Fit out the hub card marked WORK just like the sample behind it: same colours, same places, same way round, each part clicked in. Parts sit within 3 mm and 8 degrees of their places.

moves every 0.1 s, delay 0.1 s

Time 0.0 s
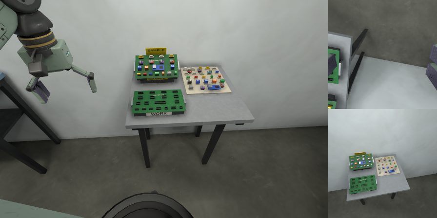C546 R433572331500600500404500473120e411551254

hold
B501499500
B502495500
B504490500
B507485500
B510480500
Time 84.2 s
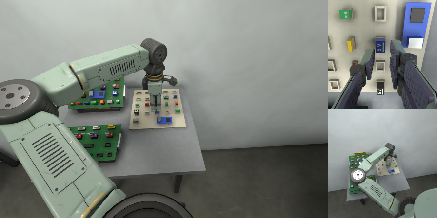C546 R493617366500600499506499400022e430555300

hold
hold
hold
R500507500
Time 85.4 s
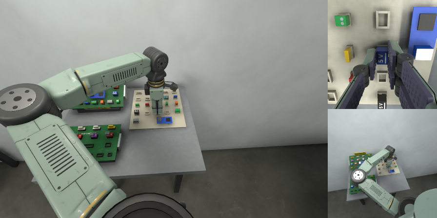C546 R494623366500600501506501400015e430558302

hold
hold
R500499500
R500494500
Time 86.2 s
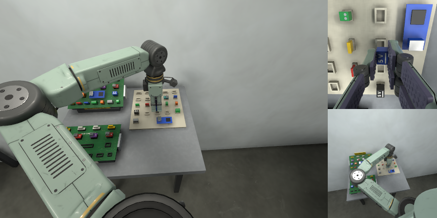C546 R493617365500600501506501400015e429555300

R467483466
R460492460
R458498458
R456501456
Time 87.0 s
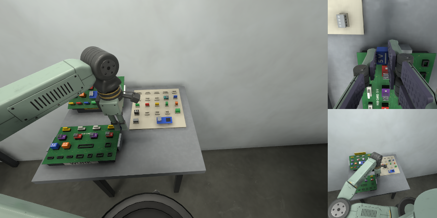C546 R459608331500600501507501400015e411555258

R472512472
R483512483
R492510492
R497505497
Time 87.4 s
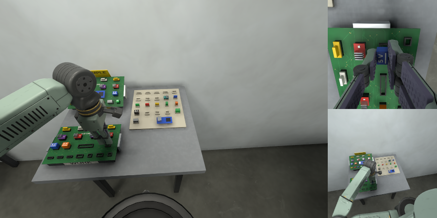C546 R450612321501600500507500400015e409560240

R499502499
hold
hold
R500502501
R500505501
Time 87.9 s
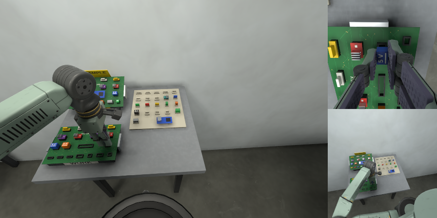C546 R449614320500600500507500400015e409560239

R500507500
R500509500
R500509500
R500509500
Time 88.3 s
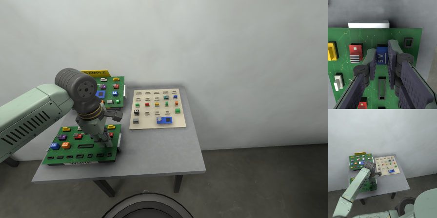C546 R449616320500600500507500400015e409562240

R500506500
R500501500
hold
hold
R500500500500500500514
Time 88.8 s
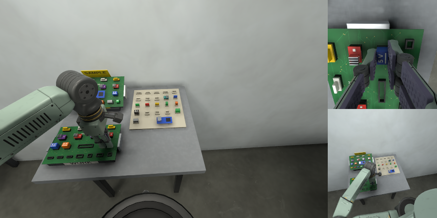C546 R449617320500600500507500400015e409562239

R500500500500500500507
hold
R500500500
R500497500
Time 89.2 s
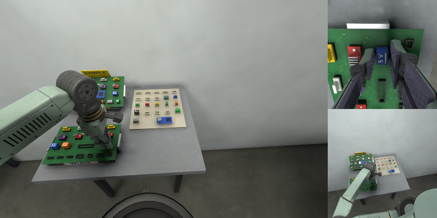C546 R449617320500600500507500400022e409562239

R500490500
R502486504
R507486509
R515490519500500500492
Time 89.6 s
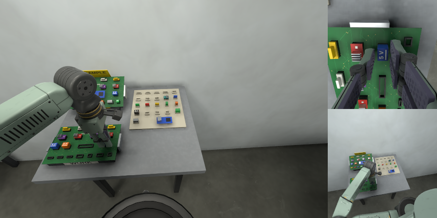C546 R449614321500600500507500400022e409560240

R524495531
R530499540
R533500544
R534500545
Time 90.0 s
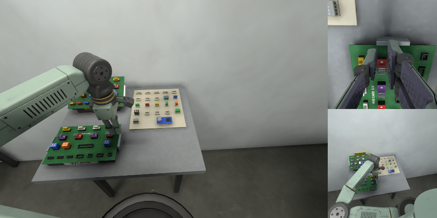C546 R459611333500600500507500400014e410556257

R535500545
R535500545
R534500545501501500500
R534502546
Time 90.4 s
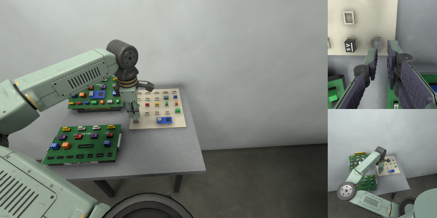C546 R473611352500600499507499400014e418554281

R534504545
R532508542
R527514535
R518515525
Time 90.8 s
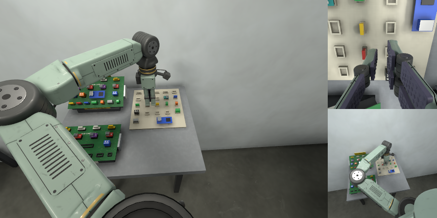C546 R487613371500600499506499400014e431555302

R510513514
R503508505
R500503501
hold
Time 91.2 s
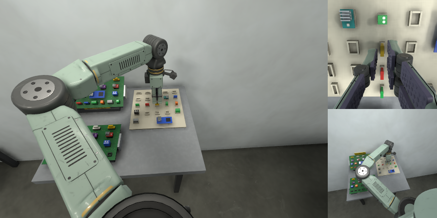C546 R493618378500600500506500400014e436558308

hold
R499508500
R499515500
R500515500
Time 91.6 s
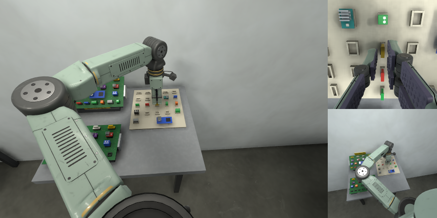C546 R493619379500600500506500400014e436559308

R500509500501500500486
hold
R500501500500500500500
hold
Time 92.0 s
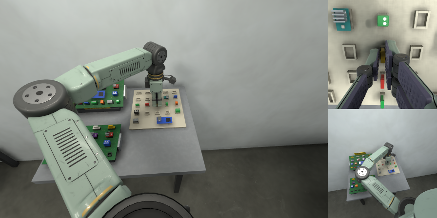C546 R493623379500600501506501400006e435561308

R500500500
hold
hold
hold
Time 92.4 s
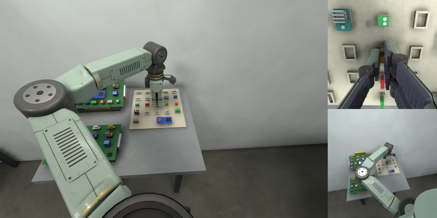C546 R493623379500600500506500400005e435561308

R500499500
R500493500
R499485499
R494474495
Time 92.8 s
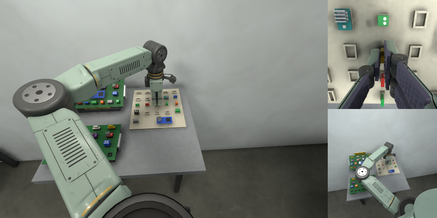C546 R493621379500600501506501400005e435560308

R487468489
R474473480
R463483472
R455492466
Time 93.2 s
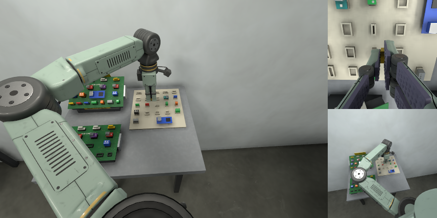C546 R484610372500600501506501400005e431554302

R453498463
R453501463
R452501462
R453500463
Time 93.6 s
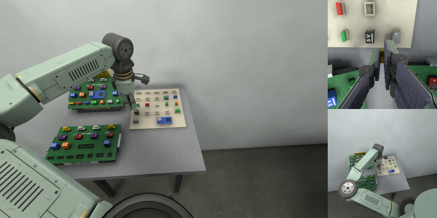C546 R464609356500600501506501400005e418554281

R452501463
R451501463499499500500
R453500464
R453500463
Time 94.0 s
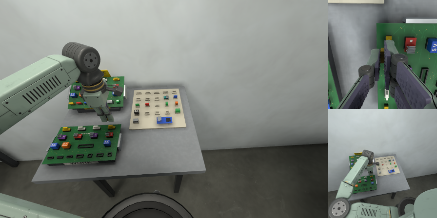C546 R444609340500600501507501400005e411556259

R453501463
R452501463
R451500463
R452500463
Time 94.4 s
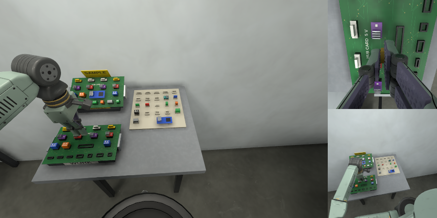C546 R426609326500600501507501400005e409559237

R454502465
R460507469
R470512476
R482513486
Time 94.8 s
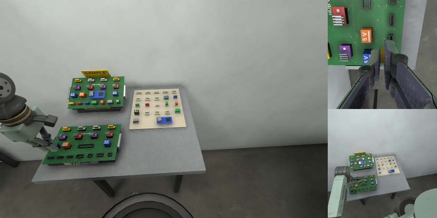C546 R407610311501600501507501400005e412563221

R491509494
R497504498
hold
hold
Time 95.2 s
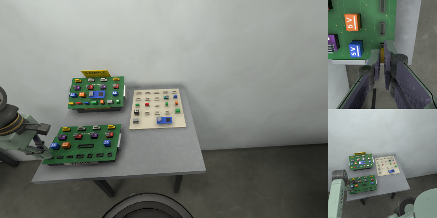C546 R402614306500600500507500400005e412566217

hold
R500503501
R500505501
R500508500
R500509500
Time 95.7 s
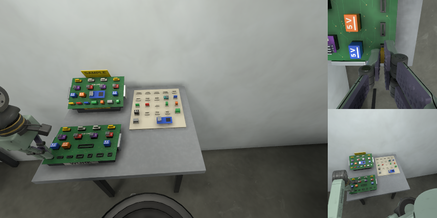C546 R402615307500600500507500400005e412566218

R500509500
R500509500
R500505500
R500501500
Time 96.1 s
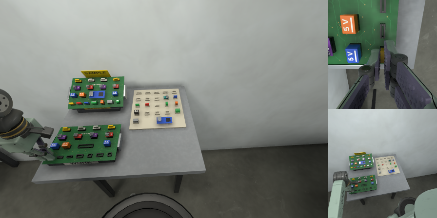C546 R402618307500600501507501400005e412568217

R500500500
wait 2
R500500500500500500514
R500500500500500500507
hold
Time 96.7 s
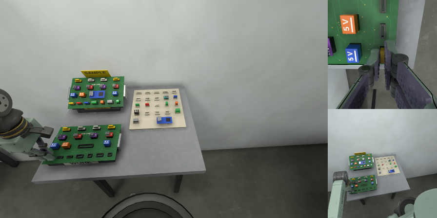C546 R402618307500600500507500400008e412567217

hold
R500496500
R500490500
R503485503
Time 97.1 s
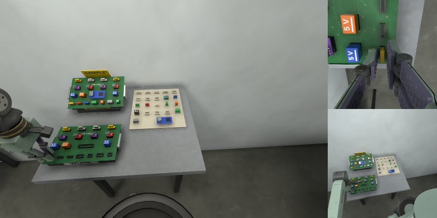C546 R402617307500600500507500400013e412567217

R509485508e498495510
R519488517
R530495527
R540499535
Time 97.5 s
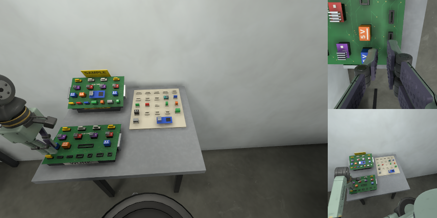C546 R407611312500600501507501400013e411565221

R545500540
R547500542
R547500541
R548500542
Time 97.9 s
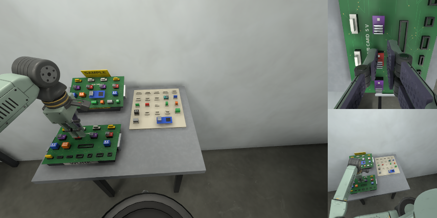C546 R426611329500600500507500400013e409561238

R548500542
R548500542
R547500542
R547500542
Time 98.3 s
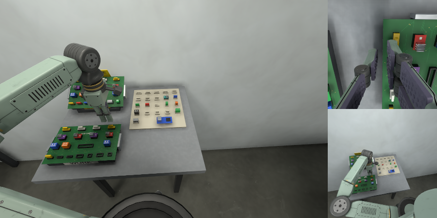C546 R447611347500600500507500400013e411558262

R547500542
R546501542501501500500
R547503542
R542508537
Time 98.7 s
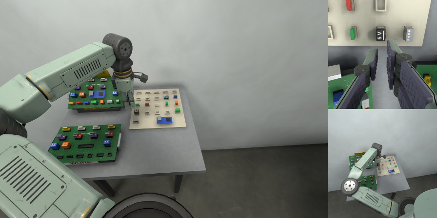C546 R467611366500600500507500400013e420557286

R535513531
R522515521
R512512511
R504507504
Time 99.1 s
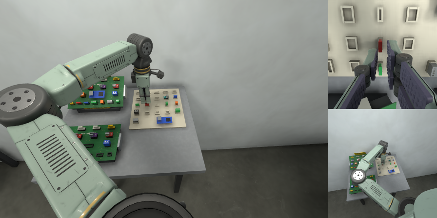C546 R480617377500600500506500400013e430559302

hold
R500501500
hold
hold
R499508500
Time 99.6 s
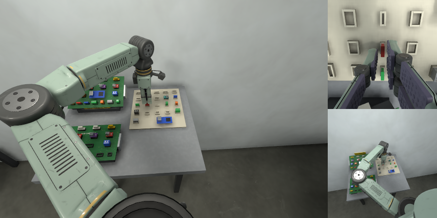C546 R481618378500600500506500400013e430560303

R499515500
R500515500
R500509500500500500487
hold
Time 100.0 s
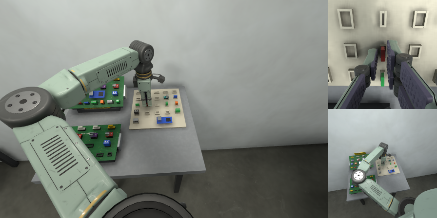C546 R481622378500600500506500400013e430562303

hold
R500500500
hold
hold
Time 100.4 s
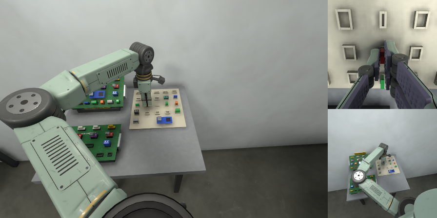C546 R481623378500600500506500400005e430562303

hold
hold
R500499500
R500493500
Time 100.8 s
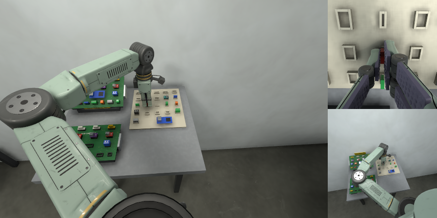C546 R481623378500600500506500400005e430562303

R499485499
R494474494
R487468488
R477473477
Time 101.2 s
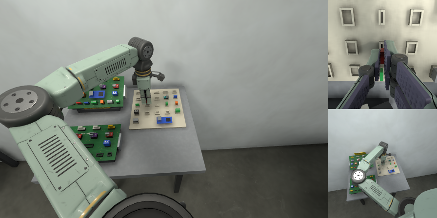C546 R480617377500600501506501400005e429559301

R467483467
R462493462499500499500
R459498460
R458501459
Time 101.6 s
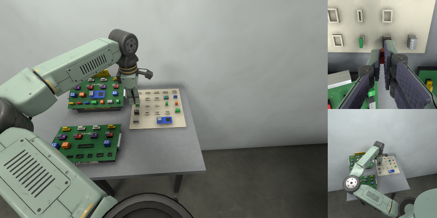C546 R467609364500600501506501400005e420555287

R457501459
R457501458
R458500458
R458500459
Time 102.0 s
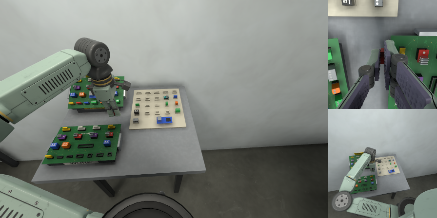C546 R449609347501600501506501400005e412557264

R458501459
R459501460
R457501458499499500500
R458501459
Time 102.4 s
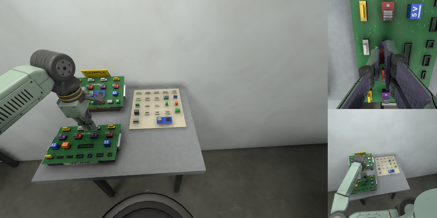C546 R432609329501600501506501400005e409560241

R460502461
R465507466
R472512473
R483512484
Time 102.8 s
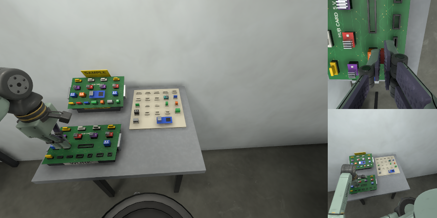C546 R415610312501600501507501400005e411564223

R492509493
R498505498
hold
hold
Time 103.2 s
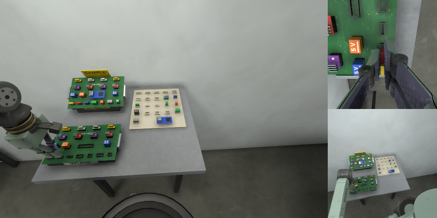C546 R410614307501600500507500400005e412566218

hold
R501502501500500501500
R501505501
R500507500
R500508500
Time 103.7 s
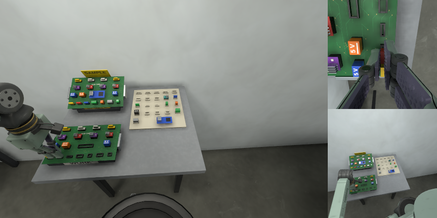C546 R410615307500600500507500400005e412566218

R500509500
R500509500
R500505500
R500500500
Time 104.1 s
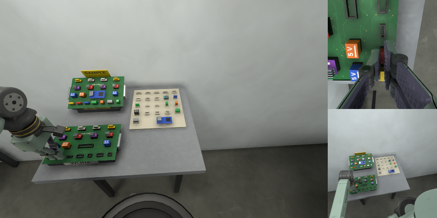C546 R410618307500600500507500400005e412568218

hold
hold
R500499500500500500514
R500499500500500500507
hold
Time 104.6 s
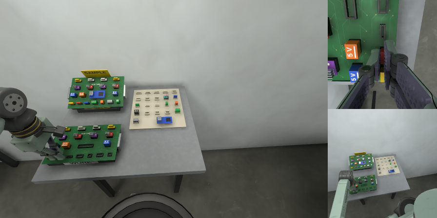C546 R410618307500600500507500400005e412568218

hold
R500496500
R500490500
R503485503
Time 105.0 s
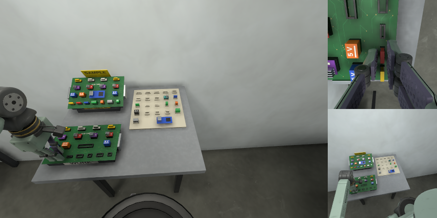C546 R410617307500600500507500400013e412567218

R509484507
R520488516
R533495526
R541499533
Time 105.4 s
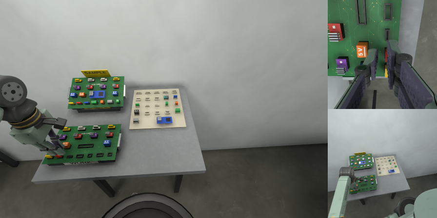C546 R415611311500600500507500400013e411564222

R547500537
R550500540
R550500540
R550500539
